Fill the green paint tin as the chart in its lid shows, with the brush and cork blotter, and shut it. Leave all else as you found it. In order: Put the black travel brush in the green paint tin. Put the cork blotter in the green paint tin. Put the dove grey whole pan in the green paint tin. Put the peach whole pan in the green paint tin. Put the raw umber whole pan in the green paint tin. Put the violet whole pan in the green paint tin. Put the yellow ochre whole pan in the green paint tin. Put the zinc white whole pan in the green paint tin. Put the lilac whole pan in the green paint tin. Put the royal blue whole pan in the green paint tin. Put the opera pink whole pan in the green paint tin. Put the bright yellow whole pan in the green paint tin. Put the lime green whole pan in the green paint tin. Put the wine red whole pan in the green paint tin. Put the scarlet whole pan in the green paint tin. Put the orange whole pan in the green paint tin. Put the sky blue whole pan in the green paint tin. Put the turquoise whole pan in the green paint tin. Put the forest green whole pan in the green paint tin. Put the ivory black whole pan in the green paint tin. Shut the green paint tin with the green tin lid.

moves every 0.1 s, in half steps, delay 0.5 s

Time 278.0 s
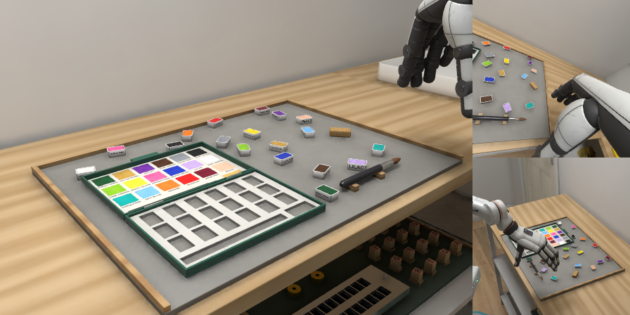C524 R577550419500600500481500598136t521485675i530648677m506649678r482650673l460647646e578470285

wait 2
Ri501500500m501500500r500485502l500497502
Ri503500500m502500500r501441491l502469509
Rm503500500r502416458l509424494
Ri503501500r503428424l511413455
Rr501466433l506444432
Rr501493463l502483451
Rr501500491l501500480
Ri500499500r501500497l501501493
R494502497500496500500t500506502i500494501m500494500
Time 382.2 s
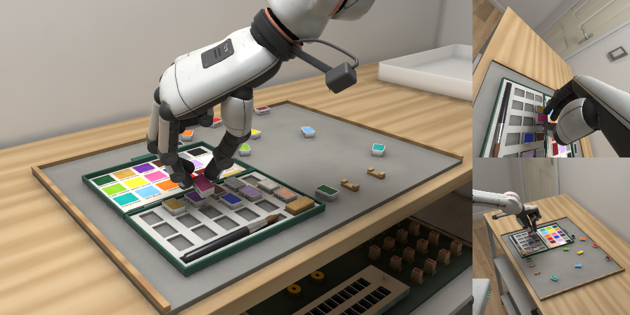C524 R488567386488594531402494481013t521550676i534586678m509583677r485559584l469558576e605469322

hold
hold
hold
hold
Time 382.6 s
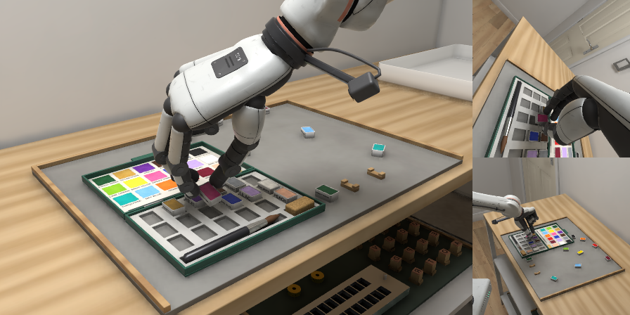C524 R489569384485594531404494472013t521550676i534586678m509583677r485559584l469558576e606470321

R502500500
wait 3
R504514502498504500500
R506526501496508502500
R504522500
R502506496
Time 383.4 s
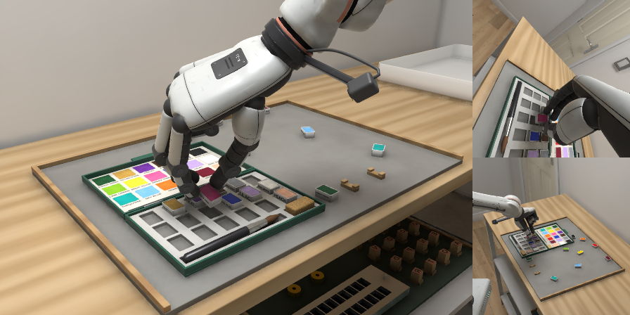C524 R489570384485594531404494472013t521550676i534586678m509583677r485559584l469558576e606470321

R501502494
R504500496t501502500
R504500498t500501500i500499500
Rt500499500i500501500m500501500
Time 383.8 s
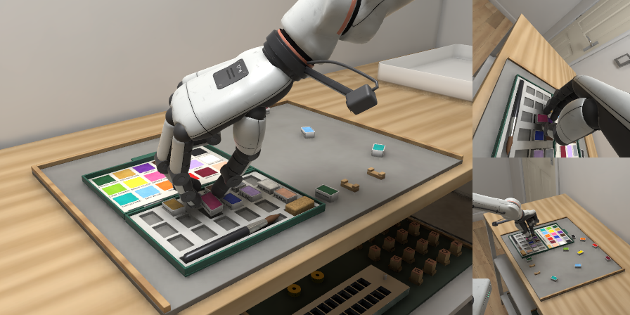C524 R490573384485594529403493476013t521550676i534586678m509583677r485559584l469558576e605469322

Ri500502500m500502500
R500500500t501498500i500502500m500503500
Ri500502500
Ri500501500
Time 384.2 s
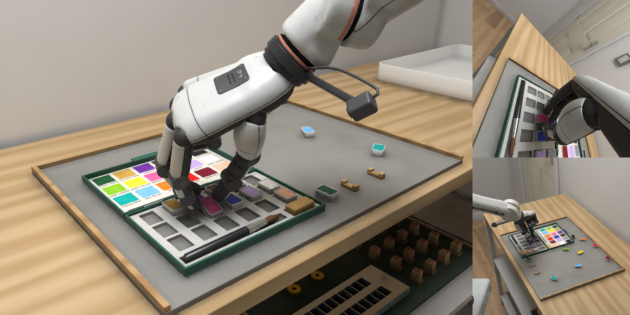C524 R490574383485594530403492476013t521550676i534586678m509583677r485559584l469558576e605469322

Ri500499500
Ri500499500
R502492498t500499500r500500501
R502486498
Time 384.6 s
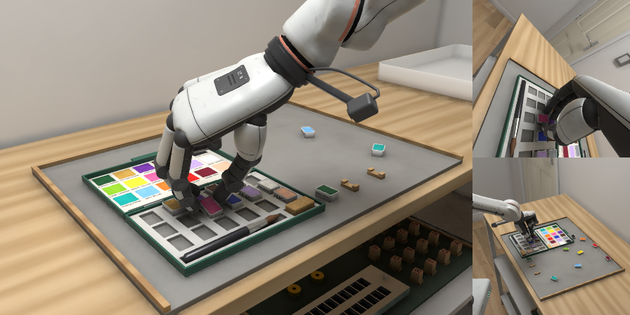C524 R490574383485594529403492476017t521548676i534588678m509585677r485559584l469558576e605469322

R502478500t500499500m500501500r500499503l500499502
R502474500t500499500r500501504l501498506
R502482500t500499500m500502501r500501505
Rr500501504l501499505
Rt501499500r500500503
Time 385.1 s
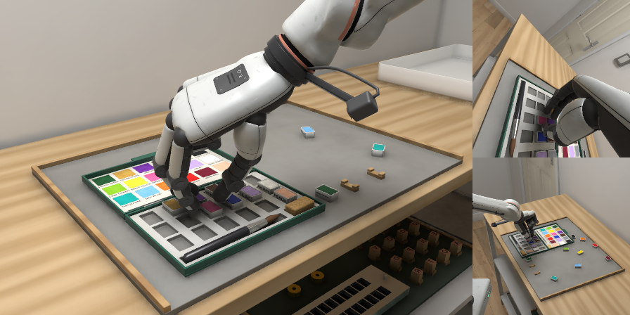C524 R490573383485594529403492476018t521548676i534588678m509586677r486559584l469558576e605469322

Rr500499502l500500502
R502496502t500497500i500502500m500503500r500499502
R503488512498500500500t500495500i500504500m500505500
R506482528496498498500i500504500r500499502l501500501
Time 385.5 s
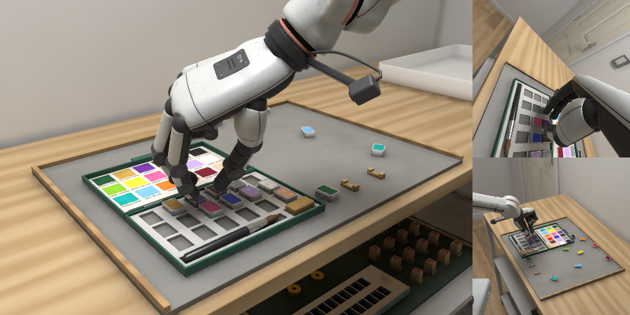C524 R490570383485594530403492476020t521546676i534588678m509587678r486559589l470556582e607470320

R511480557494496497500
R517484585490494495500
R519488605488492495500r500499501
R522494615488490495500
R522496618487490493500
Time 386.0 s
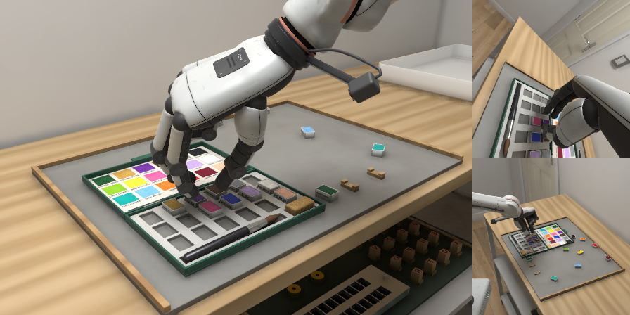C524 R490569384485594529403492476025t521544676i534589678m509590678r486558592l469556584e606470321

R522500618489492491500
R522502617489492491500
R522504615489492493500
R522508615489492493500
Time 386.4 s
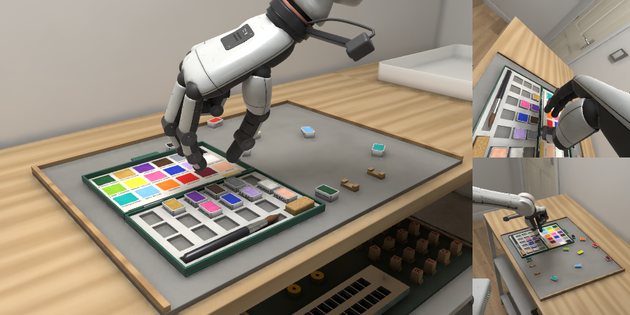C524 R493565400487597522404493471030t521541676i534592678m509592678r486557594l470556585e598470329

R522512615489490491500
R519514605491492493500
R516516593493494493500
R512518565495494494500
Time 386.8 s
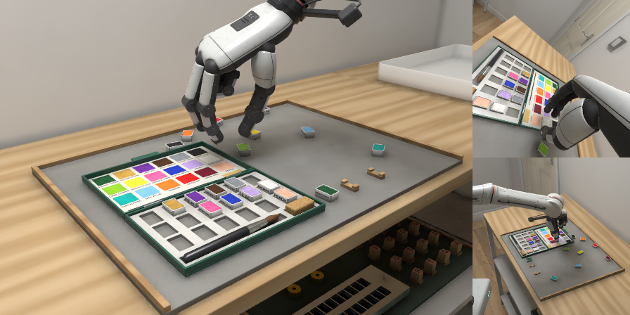C524 R497565422490599513406495465030t521541676i534592678m509593678r486557594l470556585e586475350

R507518538
R503508514
R502500502502500500500
hold
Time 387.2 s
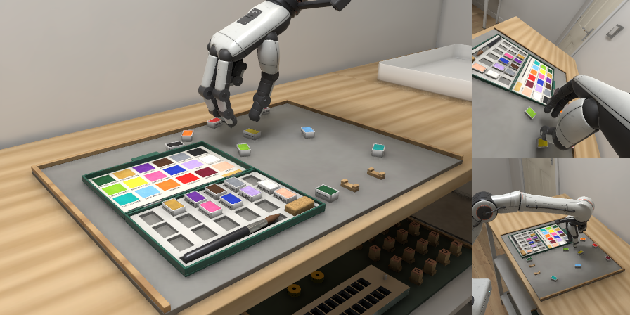C524 R503568449495600502409496459030t521541676i534592678m509593678r486557594l470556585e578488374

hold
hold
hold
R500496498
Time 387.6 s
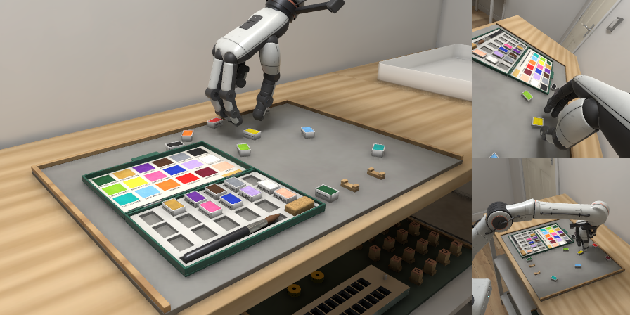C524 R505572458498600499410497456030t521541676i534592678m509593678r486557594l470556585e575498384

R500494498
hold
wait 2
R504516498
R504532498t500502500i500498500m500498500
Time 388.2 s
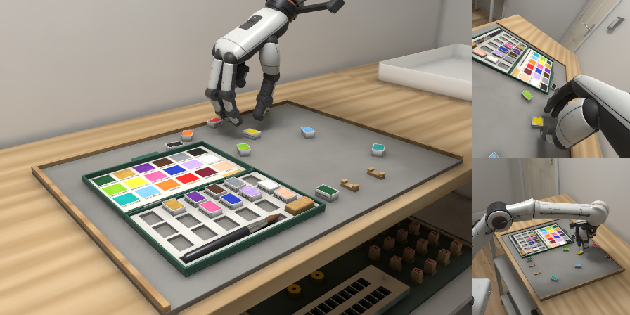C524 R505571458498600499410498456030t521541676i534592678m509593678r486557594l470556585e575498384

R504532498t500503499m500498499r500500499l500500499
R502520498t500501500i500497500m500498500l500500499
Rt500506500i500494500m500495500l501500500
R502500500502498500500t500508501l500500501
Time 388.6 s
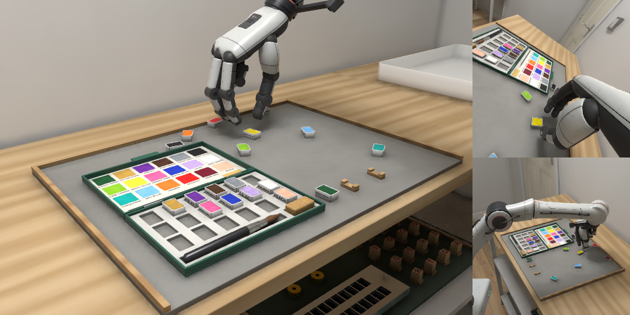C524 R505571458498600499410498456030t521541676i534592678m509593678r486557594l470556585e575498384

Rt500505501i500494500m500495500r500500501
Rt500504500i500496500m500495500
Rt500501499i500498499m500499500
Rt500506498i499497498m500499499r500501497l501500497
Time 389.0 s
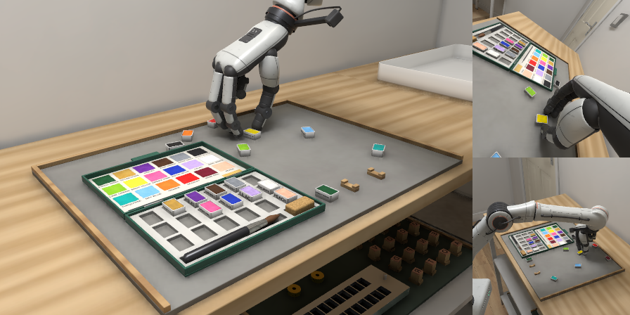C524 R505578458498600499410498456026t521543676i534589678m509591678r486557593l470556584e575498384

Rr500500496
Ri499496499m500499499r500500496l501501496
R502492498t501505499r500500496l501501496
R502486498r500500496
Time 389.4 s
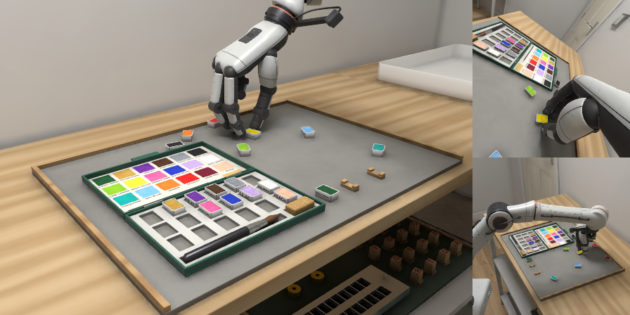C524 R505577458498600500411498455015t521548677i534584679m509584678r486557594l469556585e575499384

R502478498t502504499r500500496l500501497
R501472494r500501497l500501497
R496466474502502502500
R489466449504504504500r499502498
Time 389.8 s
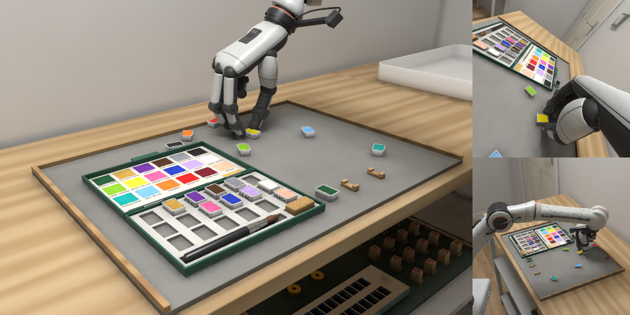C524 R505578458498600500411498455013t521550676i534585678m509584677r486557591l470556582e575499384

R481468417508506505500
R475474396511506507500
R474480386513506507500
R474486386513508507500
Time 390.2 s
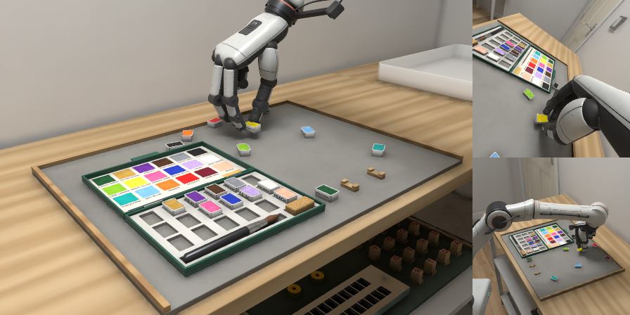C524 R505573458498600500410498456013t521550676i534585678m509583677r486557586l470557577e575498384

R474490384511508507500
R474492382511506507500
R474494382511506507500
R474498384511506507500
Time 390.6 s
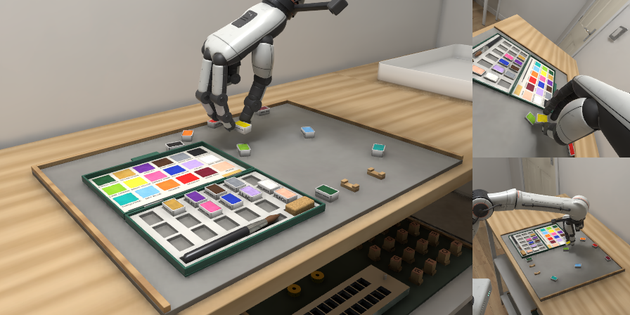C524 R499567440494600507409497459013t521549676i534585678m509583677r486559584l470558577e579484367

R474500384511506507500
R474502386513506507500
R475506394511506507500
R477510404509506507500
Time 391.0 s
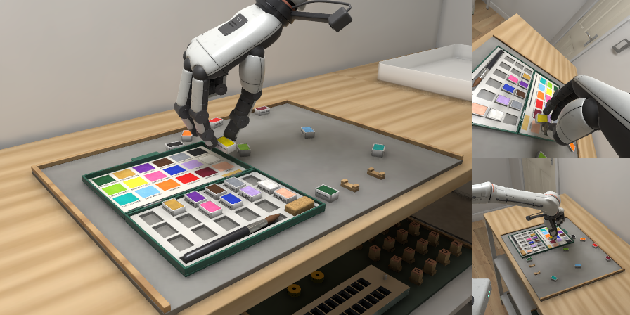C524 R492566415490598517407497465013t521549676i534585678m509583677r486559584l470558577e587473345

R484514433507504505500
R492514459
R497508484500500502500
hold
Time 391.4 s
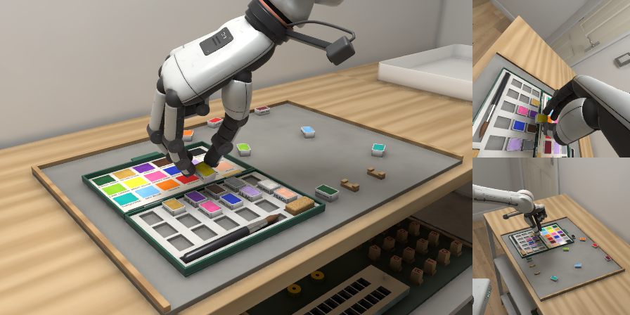C524 R486566391487595527405496469013t521549676i534585678m509583677r486559584l470558577e597470328

R502498500
hold
R502502500
R502514502498500502500
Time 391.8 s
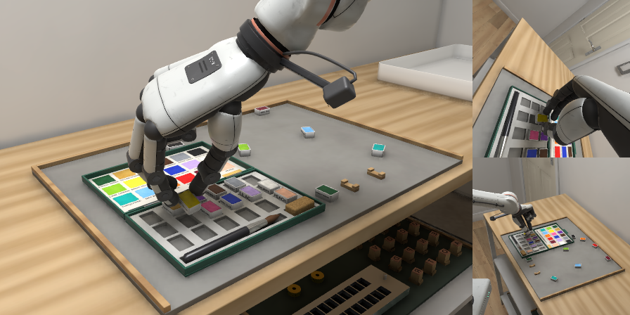C524 R483569379486594532404495472013t521549676i534585678m509583677r486559584l470558577e604469323

R504526502496500504500
R502520502
R502506498
R503500494
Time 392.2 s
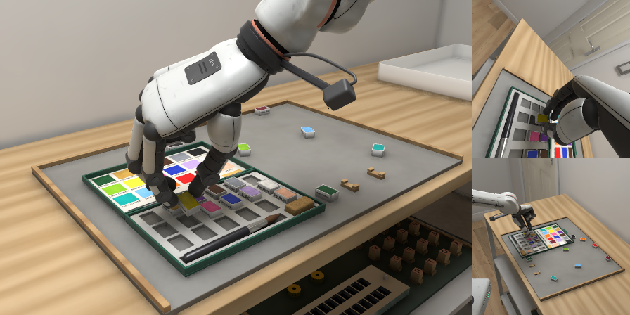C524 R482569378485594532404494472013t521549676i534585678m509583677r486559584l470558577e604469323

Rt501503499i499496499
R502500498t500501500i500499500
R502502498t500499500i500501500m500501500
Rt500499500i500502500m500502500
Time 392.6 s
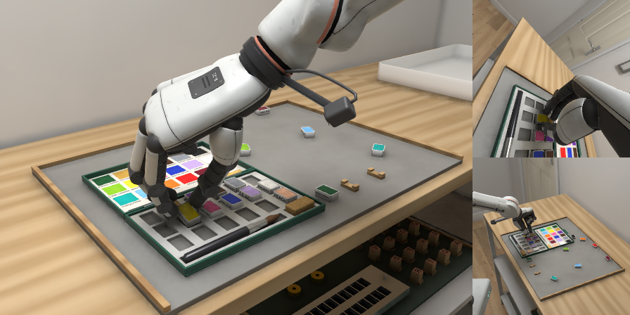C524 R482573379484594530404492472013t521549676i534585678m509583677r486559584l470558577e602469324

Rt501498500i500502500m500503500
Ri500502500m500501500
hold
Rt500499500m500500501r500500503l500499502
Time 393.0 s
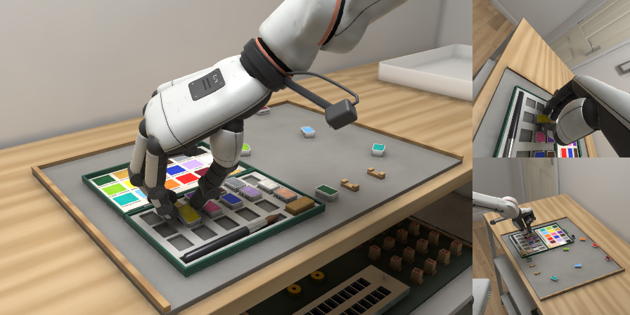C524 R482574378484594530404492472014t520549676i534585679m509583677r486559584l470558577e603469324

Rm500501501l501498504
R500492500t500499500
R500486500m500501500r500500503l500500502
R502478500r500499504l500500502
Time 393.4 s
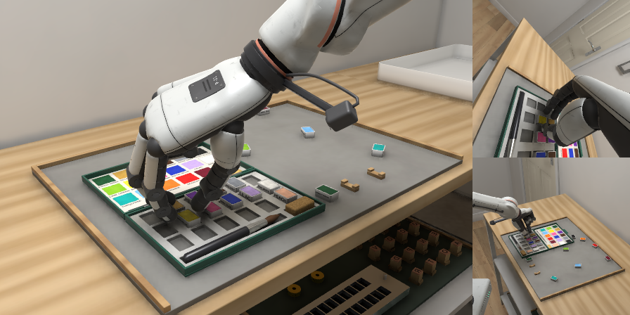C524 R482574377484594530404492472018t521547677i534587678m509586677r486559584l470558577e603469324

R502474500m500501500r500498504l500500503
R502482500r500500503
R502492500r500500503l501500502
Rr500500502l501500502
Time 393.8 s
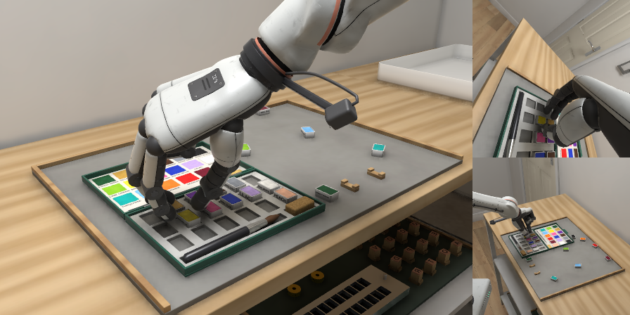C524 R482573378484594530404492472019t521546676i534588678m509586678r486559587l470556580e603469324

hold
hold
hold
R502500502
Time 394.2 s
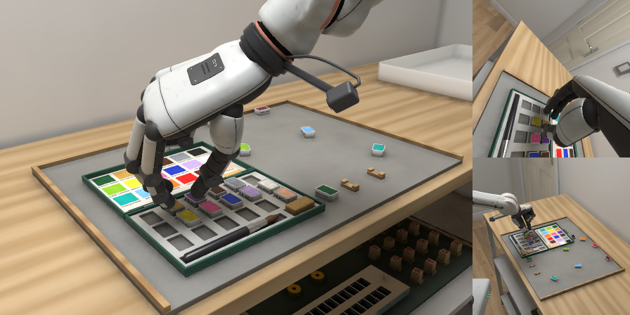C524 R482569377484594530404492472020t521546676i534588678m509587678r486557592l469556583e604469323

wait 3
R505490512498502500500t500495500i500504499m500505500
R510480527496506498500
R517478557492512497500i500504500
R525482584488516495500
R531488604485520493500
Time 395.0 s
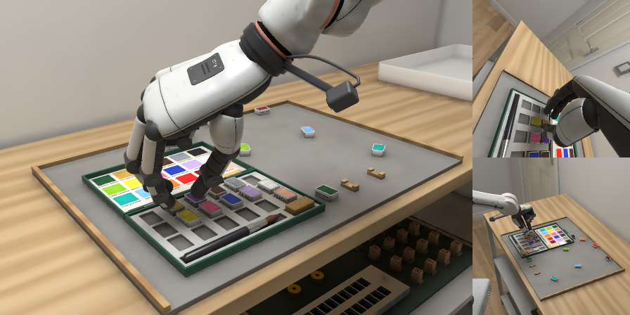C524 R482569378484594530404492472020t521546676i534588678m509587678r486557594l470556585e604469323

R534494611485522493500
R534498615484524495500
R536502617484524495500
R536506613486524495500
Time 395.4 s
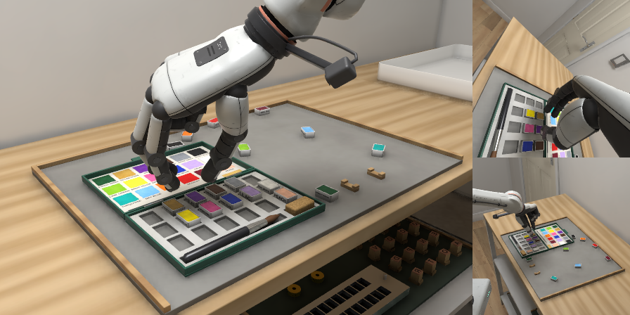C524 R485566386487595527403492478029t521541676i534592678m509592678r486557594l470556585e603469323

R536510615486524497500
R536514609486522499500
R530516594488520499500
R522518566492514499500
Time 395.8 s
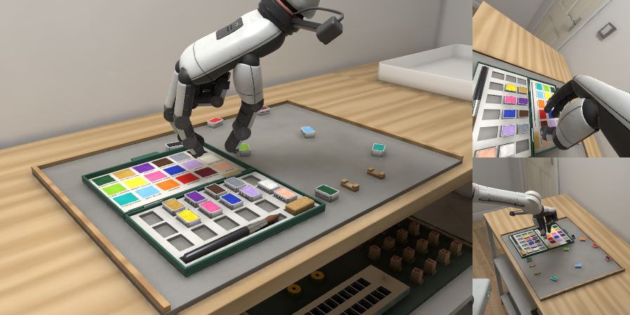C524 R493565410494599515400494495030t521541676i534593678m509592678r486557594l470556585e595470331

R513518537498508498500
R507510513500504500500
hold
hold
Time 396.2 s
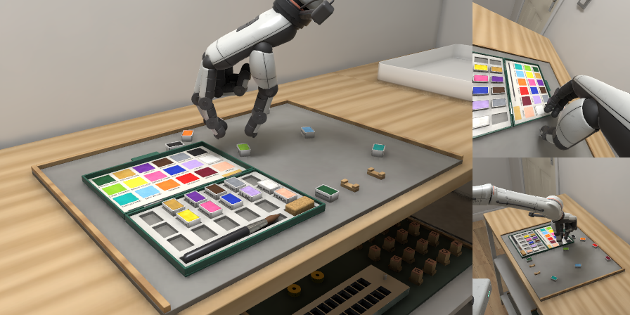C524 R500568433497600503401497512030t521541676i534593678m509592678r486557594l470556585e588473346

hold
R500498498502500500500
hold
R502508498
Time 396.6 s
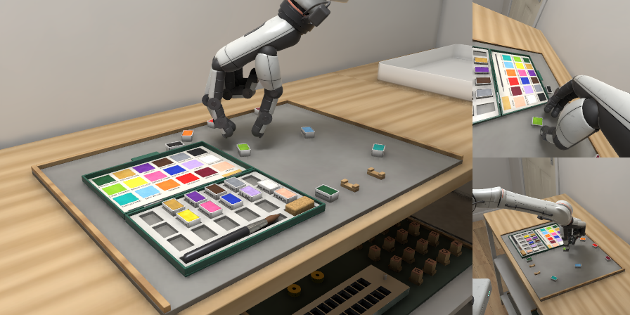C524 R503571440497600500402498518030t521541676i534592678m509592678r486557594l470556585e585476354

R502524498502500500500
R502532498t501502500i500499500
R502524496t501506499i499497499m500498499r500500497l500500498
R502512498t500505500i500494500m500495500r500500501l500499500
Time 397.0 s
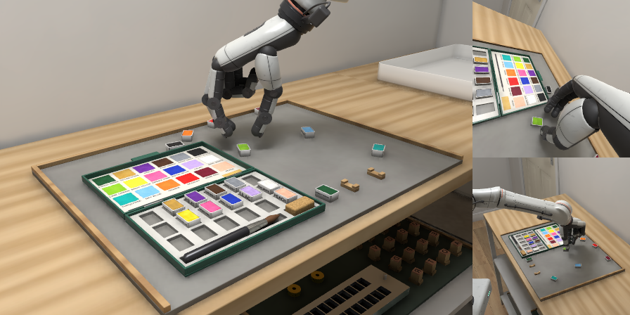C524 R503571440498600501402497518030t521541676i534592678m509592678r486557594l470556585e586476353

Rt500504500i500490500m500490500r500500501
Ri500496501m500491501l501500501
Rt500503500i500495500m500495500
Rt500504500i500499500m500498500
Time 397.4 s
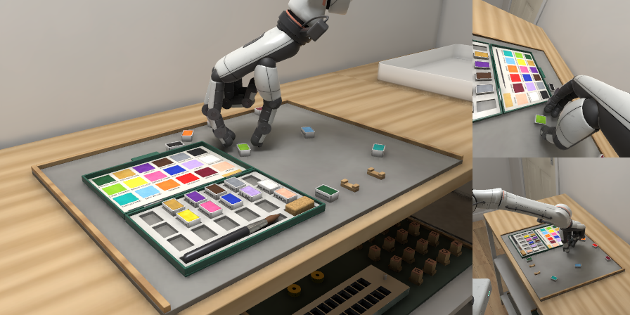C524 R503577440498600501402498518029t521542676i534592678m509592678r486557594l470556585e585476354

hold
Rt500502499i499497499m500498499r500500499l500500499
Rt500504498i499496498m500498499r500500496l500500497
R502496500l501500496
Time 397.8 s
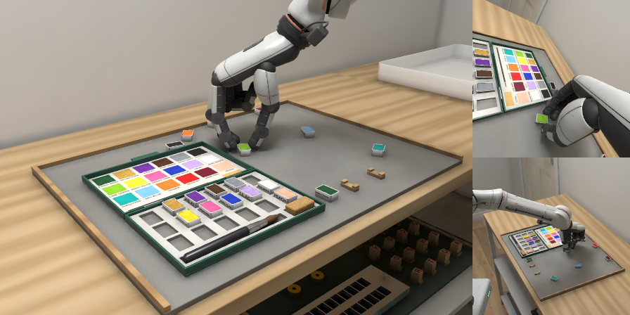C524 R503578440498600501402498518016t521546676i534585679m509583678r486557594l470555585e585476354

R502492500t501505499i500496499m500497500r500500496
R502484500r500500496l501501496
R502474498r500500496
R497466486502498500500i499495499r500501496l500501497
R489462463506492499500
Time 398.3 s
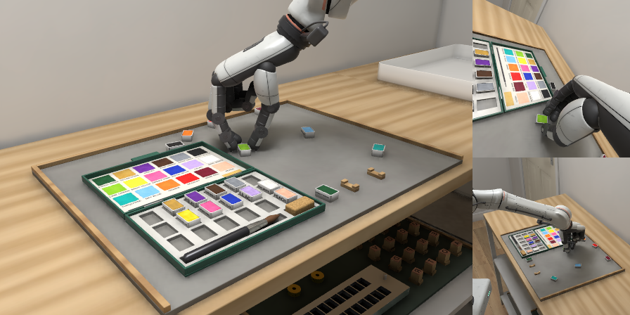C524 R503578440498600501402498518013t521547676i534583678m509580677r486557592l470555583e585476354

R478466434508486501500r499501498l500501498
R468472408512482501500r499502498
R460480391514480503500
R458484385514478505500
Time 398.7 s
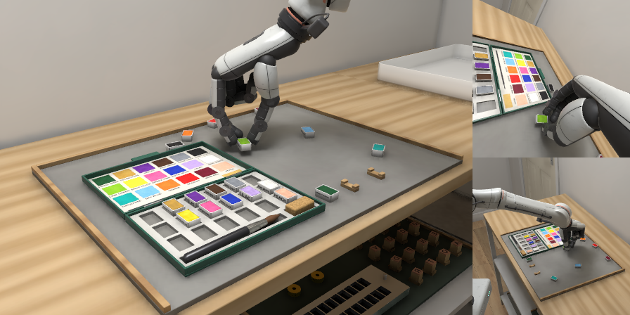C524 R503574440498600502402498518011t521548676i534583678m509578677r486557587l470556578e585476353

R460490387514478505500
R460494385512476505500
R462496387512476505500
R462500387513478507500
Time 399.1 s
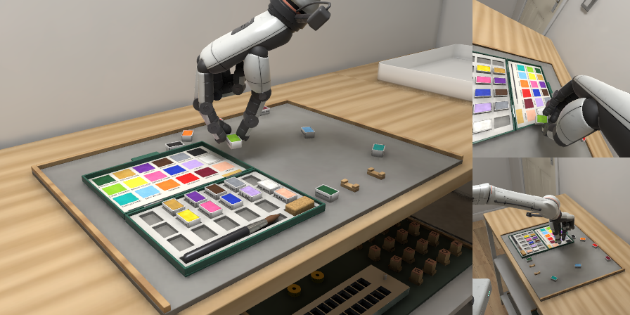C524 R496568425497600509400496507011t521548676i534583679m509578677r486558584l469558576e588473344

R462504391511478509500
R467510400509480507500
R473514418507484505500
R483516447505488506500
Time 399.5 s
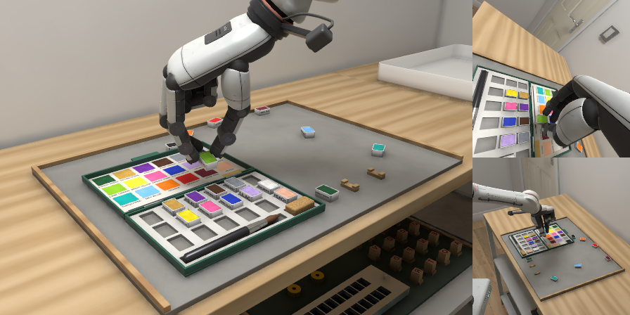C524 R488566404492598519401494492011t521548676i534583679m509578677r486559584l469558576e595470331

R492512475
R497508490
hold
R502498502
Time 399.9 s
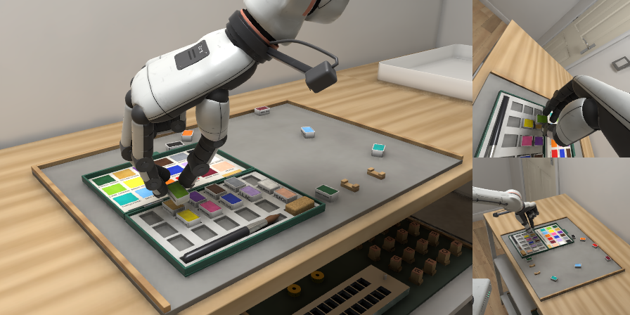C524 R478567378484595527404491474011t521548676i534583679m509578677r486559584l469558576e601469325

hold
hold
R502512498503504506500
R502524496507508509500t502505499
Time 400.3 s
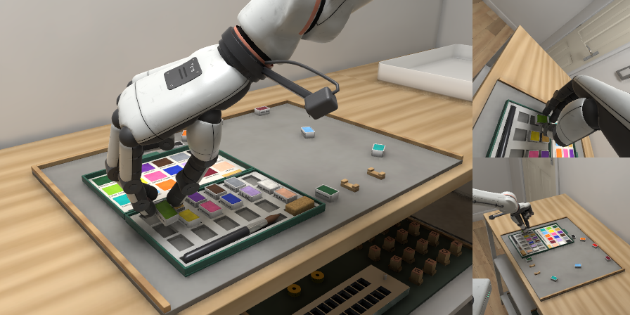C524 R476570373481594528405490470011t521548676i534583679m509578677r486559584l469558576e601469325

R504522496
R502508496502502502500
R502502496
R504500496t502503499i499496499
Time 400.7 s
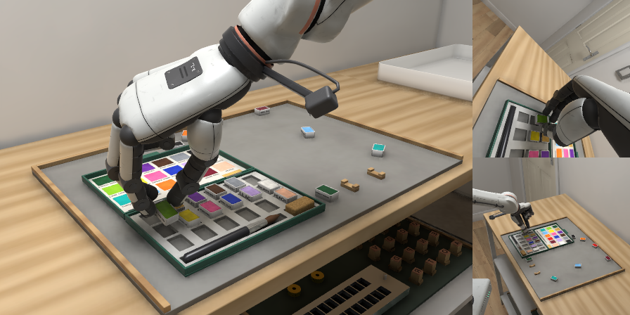C524 R476570373481594528405490470011t521548676i534583679m509578677r486559584l469558576e601469325

R504500498t501501500i500499500
Rt500499500i500501500m500501500
R502502500t500499500i500501500m500502500
Rt500498500i500502500m500503500
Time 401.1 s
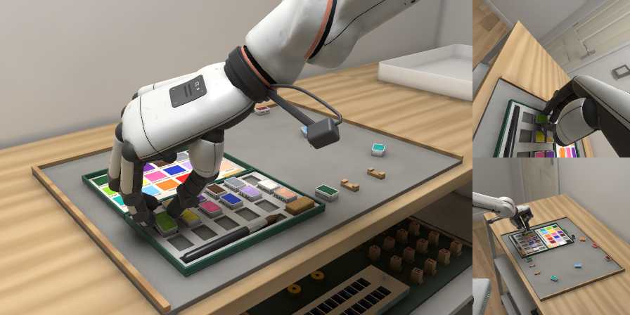C524 R475573373478592531404486474011t521548676i534583679m509578677r486559584l469558576e602469324

Rt500497500i500503500m500503500
Rt501496500i500504500m500503500
Rt501495500i500505500
Ri500505500
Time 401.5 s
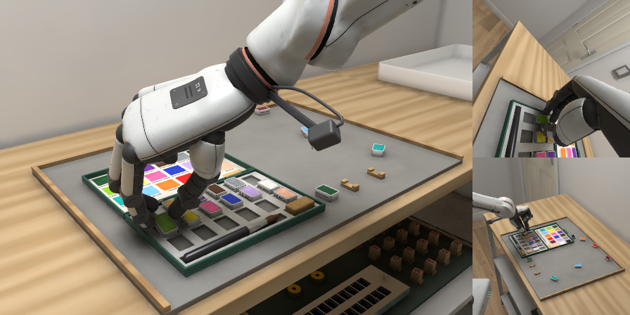C524 R476574372478592531405487473012t521547677i534584679m509578677r486559584l469558576e602469324

Rt501495501i500505501
R502498500t501495501i500501500
R502494500t501494501i500499500
R502488500
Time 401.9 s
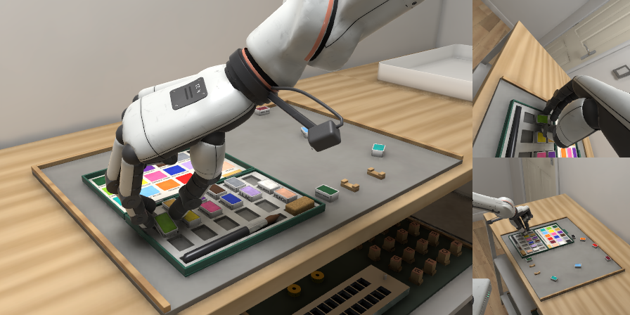C524 R476574372478592531405487473016t521546676i534585678m509582677r486559584l469558576e602469324

R502478502
R502472502t499497501
R502480500t499502500m500504500r500499503l500499502
Rt499505500m500505501l500498505
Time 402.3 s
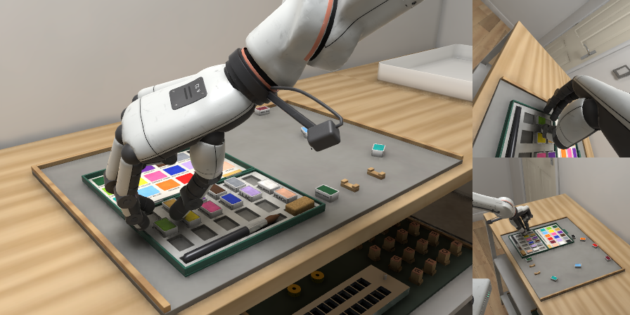C524 R475574372478593531405487474020t522544676i534590679m509582677r486559584l469558576e602469324

R500498500t500506500i500499500l501498506
Rt500504500r500500503l501499506
Rr500500503l501500502
R504498502t500498500i500502500m500503500r500500503l501500502
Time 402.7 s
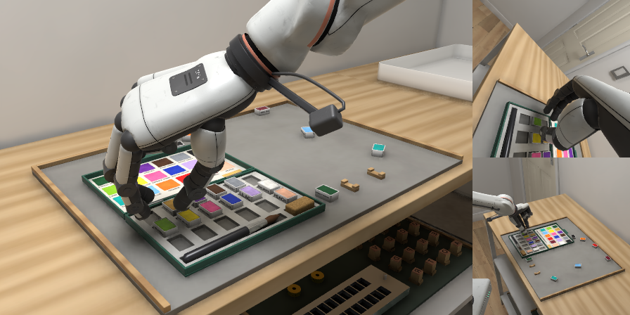C524 R476569372478592531405486474025t522539677i534589678m509582677r486559584l469558576e604469323

R507492513500504500500t500496500i500504500m500505500r500500503l500500502
R511484531498510498500r500500503
R520480563496518496500l500500501
R530484590492526497500t500499500r500499502
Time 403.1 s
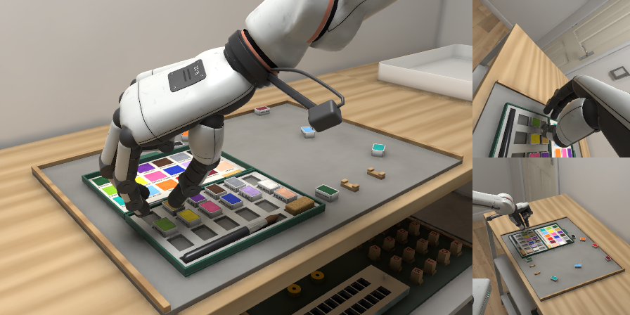C524 R475569372478592531405487474021t522545677i534588678m509587678r486558588l470555583e604469323

R536488607492532497500l501500500
R538490617492534495500
R541492619492534495500
R541496619492534497500
